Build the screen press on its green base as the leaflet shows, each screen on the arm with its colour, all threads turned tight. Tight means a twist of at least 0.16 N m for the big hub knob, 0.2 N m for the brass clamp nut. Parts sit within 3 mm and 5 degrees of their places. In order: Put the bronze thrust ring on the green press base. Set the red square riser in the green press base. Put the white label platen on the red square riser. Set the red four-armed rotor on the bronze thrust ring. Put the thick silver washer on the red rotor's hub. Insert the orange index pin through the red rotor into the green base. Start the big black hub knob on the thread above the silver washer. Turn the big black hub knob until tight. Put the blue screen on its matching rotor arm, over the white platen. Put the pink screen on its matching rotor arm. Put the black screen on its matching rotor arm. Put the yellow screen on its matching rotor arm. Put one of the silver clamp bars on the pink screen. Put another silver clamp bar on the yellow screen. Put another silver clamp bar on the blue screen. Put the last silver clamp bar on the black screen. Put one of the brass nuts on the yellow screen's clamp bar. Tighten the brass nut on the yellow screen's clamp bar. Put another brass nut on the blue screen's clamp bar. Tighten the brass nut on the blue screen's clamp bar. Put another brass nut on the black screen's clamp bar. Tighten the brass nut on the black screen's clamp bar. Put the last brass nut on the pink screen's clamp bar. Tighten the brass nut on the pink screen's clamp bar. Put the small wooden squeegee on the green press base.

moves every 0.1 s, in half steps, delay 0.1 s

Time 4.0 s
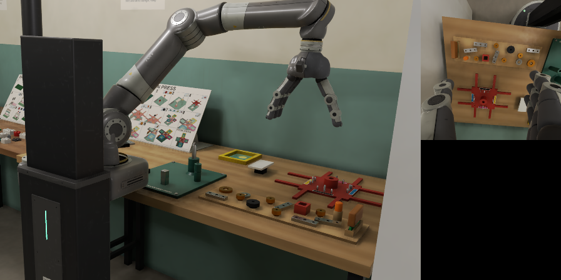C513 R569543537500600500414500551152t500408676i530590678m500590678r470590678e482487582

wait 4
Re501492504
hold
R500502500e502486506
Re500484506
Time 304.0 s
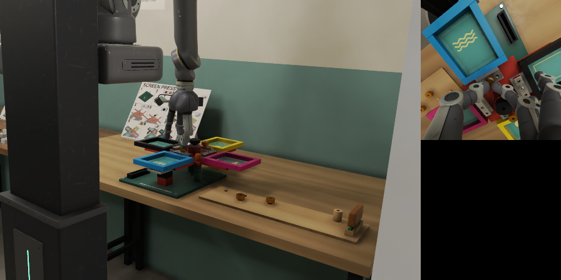C513 R481580595499600500476500597003t500486675i530598675m500512677r470598675e474416567

R503502497500618500500
R503502497499618498500
R503502495498616499500e461504517
R501502496500616500500i500499501r500499500
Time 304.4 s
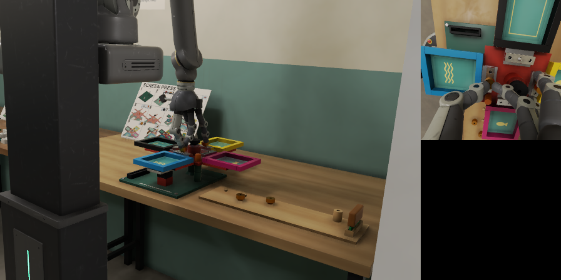C513 R482580595500600500562500579003t500486675i530596675m500512677r470596676e468416569

R500502494500616500500
R500502494500616500500e455508517
R498502494500616500500
R496502495500616500500
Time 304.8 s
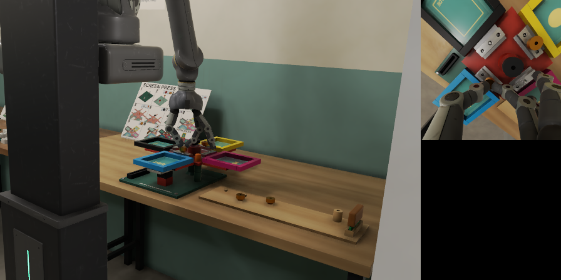C513 R483580594500600501600500502003t500486675i530595676m500512677r470595676e460417572

R497502497498616501500
R497502497498616501500
R495502497498616499500
R495502497499616498500
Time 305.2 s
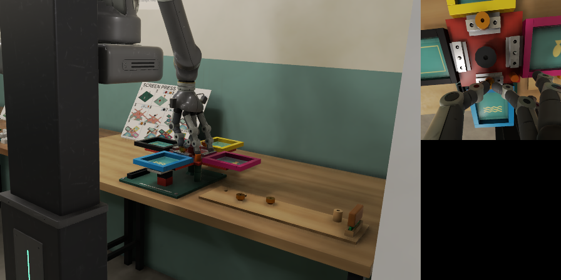C513 R482580594500600501564501423003t500486675i530595676m500512677r470595676e449419576

R496502499500612500500
R496502501500610500500
R496502501498610501500
R496502501498606501500
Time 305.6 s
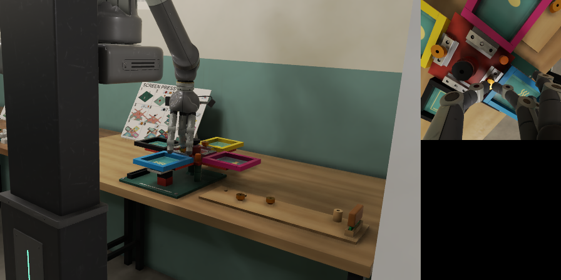C513 R482580593500600500483500401003t500486675i530595676m500512677r470595676e435425579

R497502503500602500500t500505497i500505497m500490495r500505498
R497504503500602500500t500497500i500517491m500500499r500516491
R499502502500578500500t500491501i500522487m500509501r500525485
R499502502500536500500t500490502i500520486m500511502
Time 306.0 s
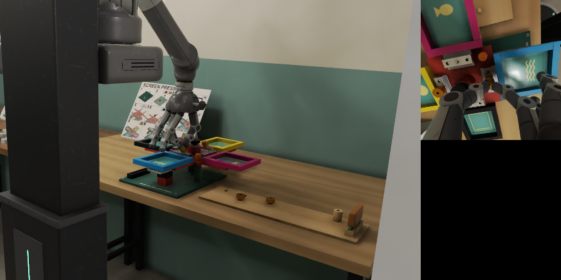C513 R481580594500600500419500441004t500485674i530606671m500512676r470605671e425431581

Rt500489502i500513490r500514489
Rt500491501i500509493r500507494
hold
R500498500500486500500t500499500r500504496
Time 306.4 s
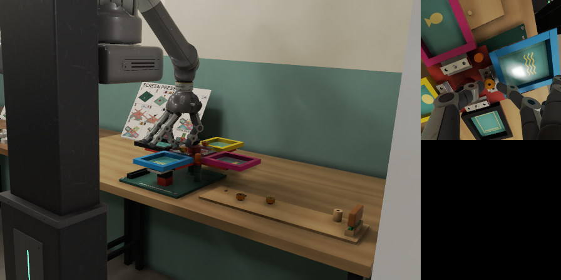C513 R481580594500600500414500448025t500474676i530624658m500522679r470622660e423432581

R502496499500462500500t500502500r500502498
R502496499500446500500i500502498
R502496499500442500500t500502500r500503497
R501498498500432500500
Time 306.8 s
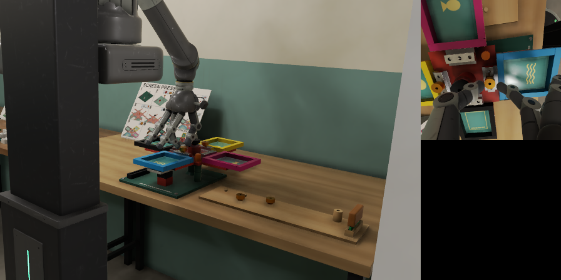C513 R481579594500600500434500425025t500474676i530623658m500522679r470623659e425430580

R502498499500414500500
R502498499500400500500
R504500499500394500500
R504500499500390500500
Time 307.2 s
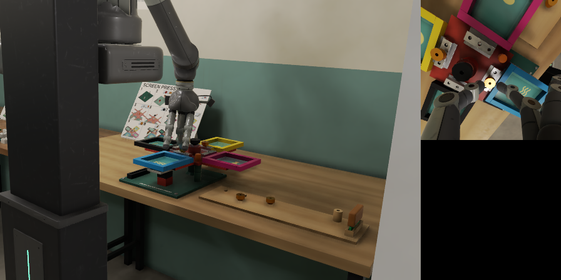C513 R482579594500600500497500400024t500475676i530623659m500522679r470622659e433425579

R502498501500388500500
R502500501500388500500
R502500501500386500500
R501500502501386502500
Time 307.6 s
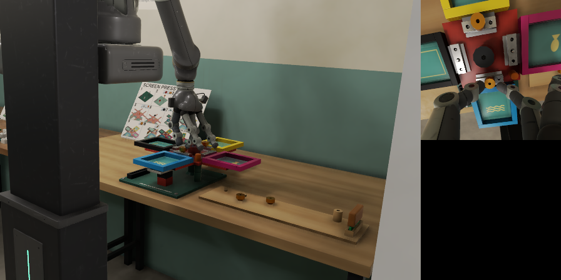C513 R482579594501600500575500434024t500475676i530623659m500522679r470622659e446420576

R501498502501388502500
R501500502500386500500
R501500502500386500500
R499500502500388500500
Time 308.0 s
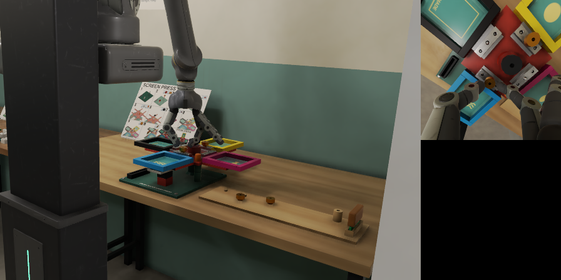C513 R482579594500600501599500517024t500475676i530623659m500522679r470622659e458417572

R499500502498388501500
R500500500498386501500
R498500501500386500500
R496500501501388502500m500502500
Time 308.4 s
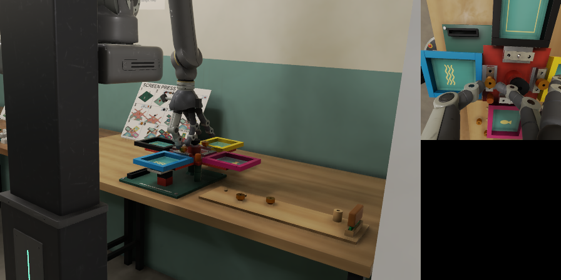C513 R482579595500600500549500587023t500475676i530623659m500522678r470622659e465416570

R498500499498388501500
R500500500500386500500
R498500499500386500500
R498500499500388500500
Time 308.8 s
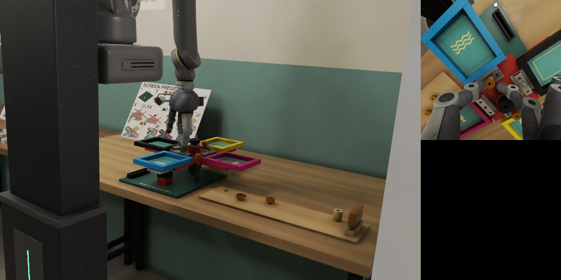C513 R481579595500600500463500593024t500475676i530623659m500523678r470622659e472416567

R498500499500388500500
R499500496500388500500
R499500496500388500500
R501500498500386500500
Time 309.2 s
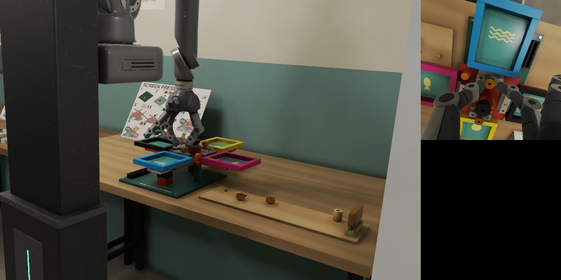C513 R481579594500600500405500531024t500475676i530623659m500523678r470622659e478416564

R501502498500386500500
R501504498500388500500t500505500i500502498m500495500r500502498e528508490
R501504498500388500500
R500502500500402500500t500505500m500495500
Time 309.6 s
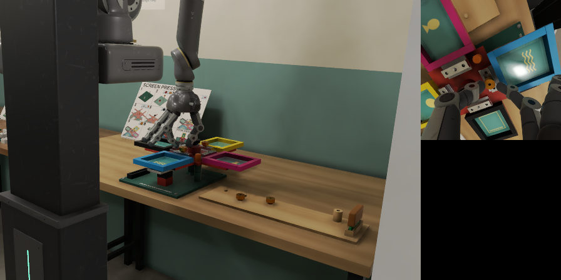C513 R481580594500600500416500446020t500477676i530623659m500521678r470622660e486417561

R502502499500446500500t500505500m500495500r500503497
R502502499500484500500t500505500m500495500
Rt500505500m500499500
Rt500503499i500502498m500494498r500503497
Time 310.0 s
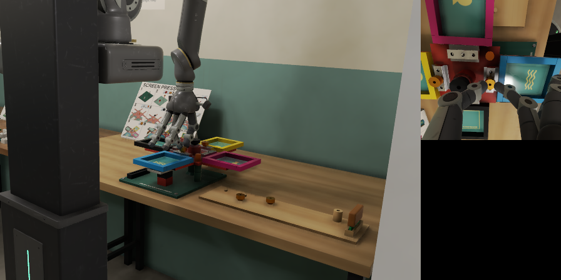C513 R482580594500600500441500419012t500481676i530622659m500517679r470621660e490419559

R498502499500516500500t500504498i500499500m500492497r500501499
R498502499500558500500t500506498i500498502m500490497r500499500
R498502501500596500500t500506498i500498502m500491497r500498501
R499502502500614500500t500505498i500498501m500492497r500498501
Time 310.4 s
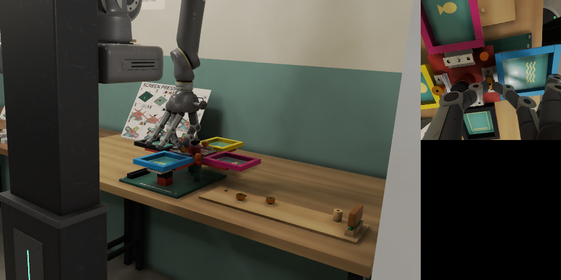C513 R481580594500600500420500440003t500486675i530618663m500512677r470617664e488418560

R499502504500618500500t500504498i500497502m500491496r500499500
R501502504500618500500t500505498i500496503m500490496r500501499
R501502504500618500500t500506498i500492505m500489496r500502499
R503502503500618500500i500492505m500488495r500502498
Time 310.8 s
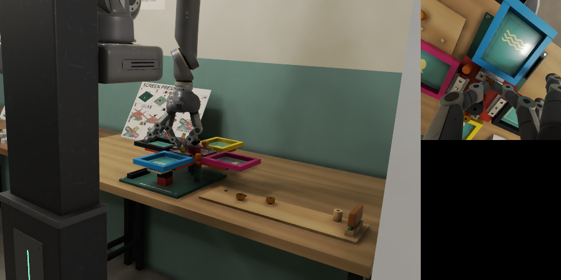C513 R481580594500600500403500523003t500486675i530614665m500512677r470610669e481417564

R505502503500618500500t500508497i500493505m500487494r500501499
R504504501500618500500i500492505m500486494r500498501
R504504501500618500500t500509496m500485493r500493504
R504502499500618500500
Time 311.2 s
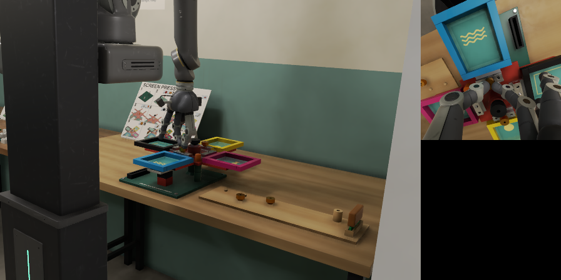C513 R481580595499600500457500590003t500486675i530604672m500512677r470610669e475416567

R506502498500618500500i500497502r500493504
R503502497499618498500i500497502r500493504
R503502497499618498500
R503502495500618500500i500499500r500495502e465504514
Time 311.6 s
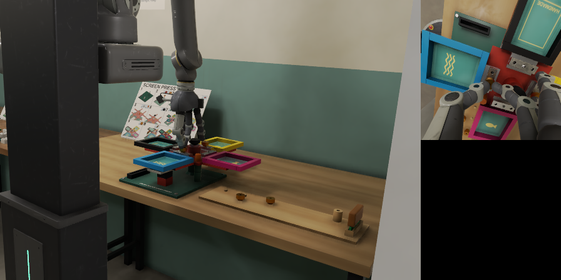C513 R482580595500600500544500590003t500486675i530600675m500512677r470601674e469416569

R503502495500616500500
R500502494499616498500r500497501
R500502494499618498500i500498501r500497501
R498502494500616500500
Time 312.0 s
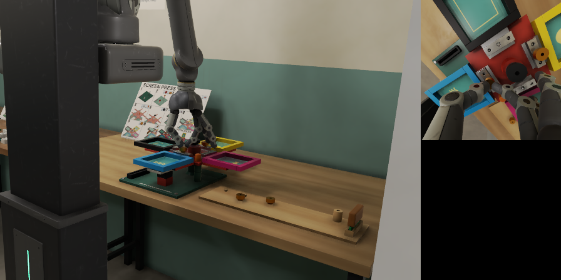C513 R483580595500600501597500523003t500486675i530599675m500512677r470596675e461417572

R498502494498616501500
R496502495498616501500
R495502497500618500500
R495502497500618500500
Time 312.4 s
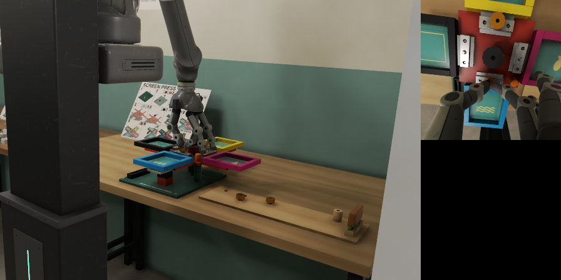C513 R483580594500600501579500439003t500486675i530597676m500512677r470595676e451419575

R495502497500616500500
R494502500498614501500
R494502502498612501500
R494502502500608500500
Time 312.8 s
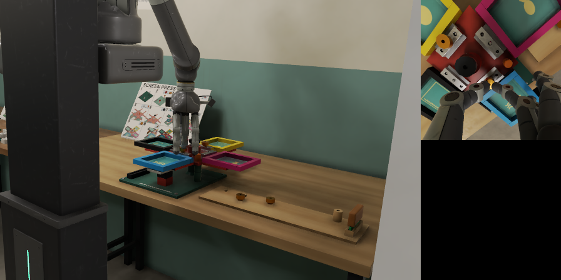C513 R482580593500600500503500400003t500486675i530597676m500512677r470594676e438423578

R496502501500606500500i500499500
R497502503500604500500t500505498i500506497m500490496r500507497
R497502503500602500500t500497500i500516491m500501499r500520489
R497502505500574500500t500491501i500517490m500509501
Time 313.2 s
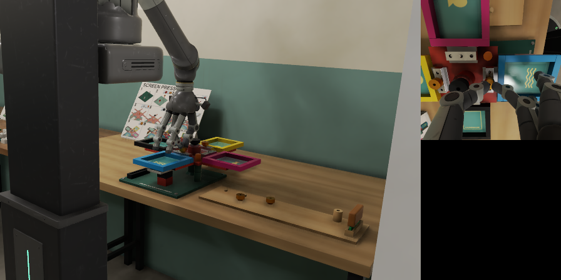C513 R481580593500600500430500429003t500486675i530600674m500512677r470599674e427429580

R499502504500534500500t500489501i500516489m500512501r500519487
Rt500489501i500512491r500514489
Rt500491501i500511491m500504500
Rt500497501m500501500
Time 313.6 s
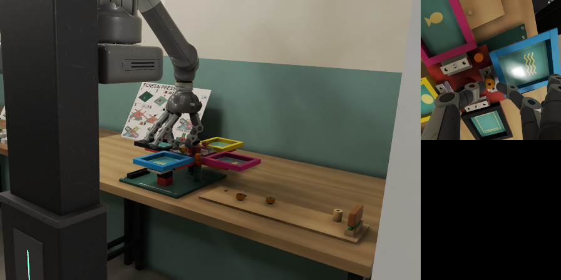C513 R481580594500600500415500448023t500476675i530620661m500522678r470622659e423432581

R500498500500484500500t500500501i500503497
R502498499500460500500t500502500
R502496499500446500500
R501496498500442500500
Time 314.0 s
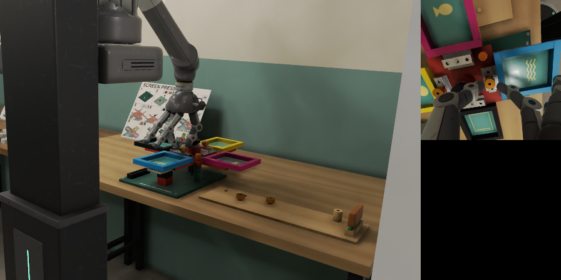C513 R481580594500600500427500432025t500474676i530624657m500522678r470624657e425431581

R501496498500430500500
R502498499500410500500
R502500499500398500500
R502500499500394500500
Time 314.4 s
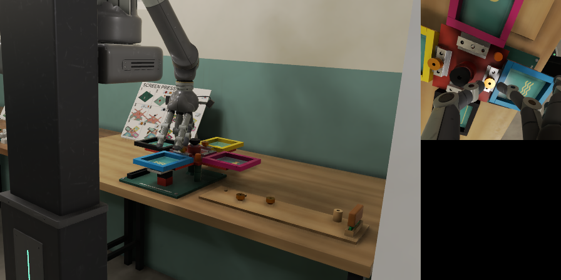C513 R482580594500600500480500402024t500475676i530624657m500522678r470624657e432426579

R504500499500392500500
R502498501500388500500
R502498501500386500500
R502500501501386502500
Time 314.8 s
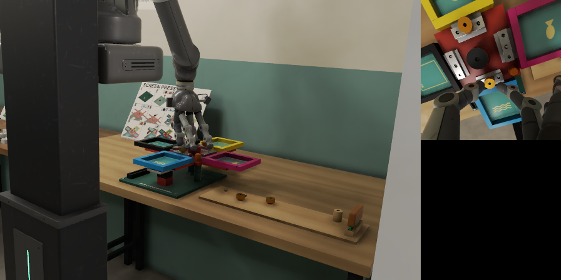C513 R482579594501600500561500420024t500475676i530625657m500522678r470624657e443421577

R502500501501386502500
R501500502500388500500
R499500502500388500500
R499498502500386500500
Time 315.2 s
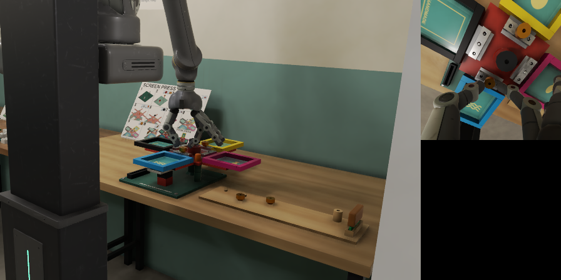C513 R482580594500600500600500497024t500475676i530625657m500522678r470624657e456417573

R501498502500388500500
R500500500498388501500
R498500501498388501500
R498500501500388500500
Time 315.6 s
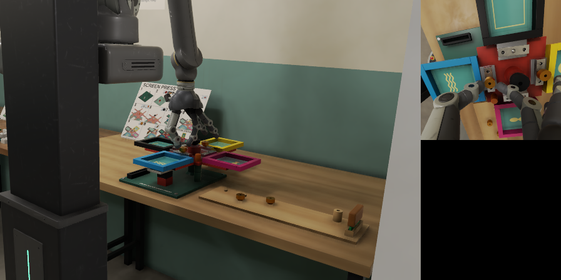C513 R482579595500600500566500576023t500475676i530625657m500521678r470624657e464416570

R498502501501386502500
R498502501498386501500
R500500500500388500500
R498500499500388500500
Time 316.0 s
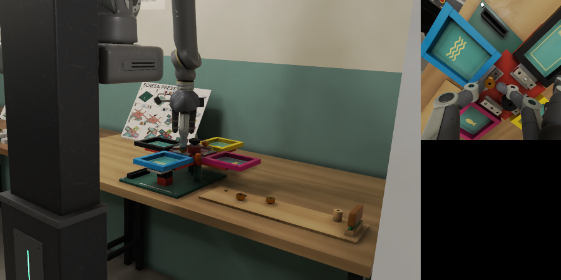C513 R482580595500600500482500598024t500475676i530625657m500522678r470624657e471416568

R497500497500388500500
R499500496500388500500
R499500498500388500500
R499500498500388500500
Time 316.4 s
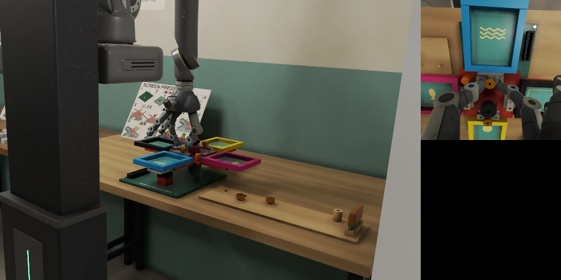C513 R481579595500600500413500549024t500475676i530625657m500522678r470624657e477416565

R499500498500386500500e526504488
R499502498500386500500
R499504498500386500500t500505500m500496500
R503504497500388500500
